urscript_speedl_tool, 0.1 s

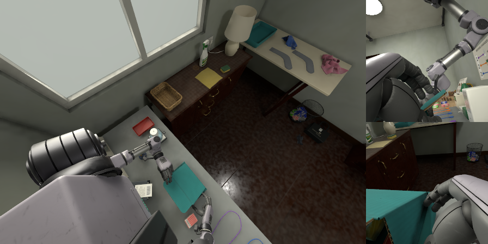R 101 917 -143, -44 73 51, 79 6 60, 77, tips 17 0 124, 25 92 125, 5 93 125, -11 40 66, -27 38 60. L -102 819 -24, 24 47 -85, -55 79 28, 36, tips 15 -21 124, 23 -72 125, 5 -72 126, -11 -40 66, -27 -38 59. Base. Camera 1011, 0 91 40, 100 0 0

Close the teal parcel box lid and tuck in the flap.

speedl(in_tool([0.000, 0.000, 0.000, 0.00, 0.00, 0.00]), a=5) # right
rq_move(89) # right
set_thumb([0.000, 0.000, 0.000]) # right
set_index([0.000, 0.000, 0.000]) # right
set_middle([0.000, 0.000, 0.000]) # right
set_ring([0.000, 0.000, 0.000]) # right
set_little([0.000, 0.000, 0.000]) # right
speedl(in_tool([0.002, 0.000, 0.007, 0.00, 0.00, 0.00]), a=5) # left
rq_move(161) # left
set_thumb([0.000, 0.000, 0.000]) # left
set_index([0.000, 0.000, 0.000]) # left
set_middle([0.000, 0.000, 0.000]) # left
set_ring([0.000, 0.000, 0.000]) # left
set_little([0.000, 0.000, 0.000]) # left
set_base([0.000, 0.000, 0.00])
